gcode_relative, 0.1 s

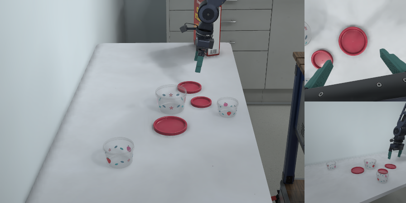R 734 -101 110, 18 0 -98, 0 -100 0, 110. Camera 801 1687 866, 6 -89 -46, -100 -5 -3

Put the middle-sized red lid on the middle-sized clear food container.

G91 G1 X6.9 Y0.5 Z-16.3
